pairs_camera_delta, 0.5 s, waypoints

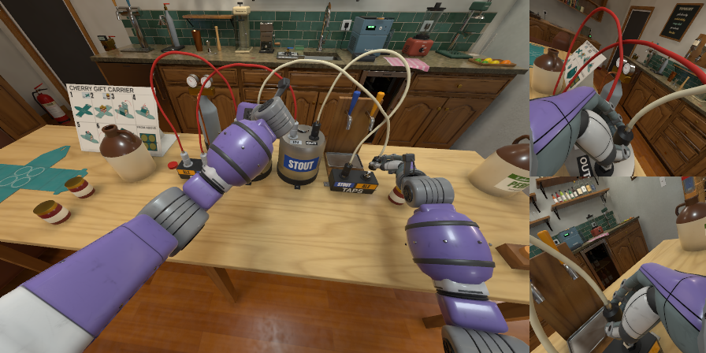R 389 -50 606, -36 -19 92, 90 -35 28, 21, tips 15 26 124, 24 62 125, 6 61 126, -10 43 56. L -25 -209 594, 25 -21 94, 95 24 -20, 21, tips 15 -26 125, 23 -62 125, 7 -62 125, -10 -43 56. Base. Head 0 46. Camera 543, 0 -70 -72

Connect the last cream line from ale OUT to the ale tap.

R: position x=-2 y=+17 z=+22 rotation rx=-0.2 ry=+0.2 rz=-0.1 grip=-14 thumb thumb_x=+2 thumb_y=+19 thumb_z=-6 index index_x=-1 index_y=-8 index_z=-3 middle middle_x=+0 middle_y=-10 middle_z=-4 ring ring_x=+0 ring_y=+0 ring_z=+0 | L: position x=+1 y=+18 z=+23 rotation rx=-0.1 ry=+0.2 rz=+0.0 grip=-15 thumb thumb_x=+2 thumb_y=-18 thumb_z=-4 index index_x=-1 index_y=+7 index_z=-2 middle middle_x=-1 middle_y=+10 middle_z=-4 ring ring_x=+0 ring_y=+0 ring_z=+0 | base forward=+0 left=+0 turn_left=+0.0
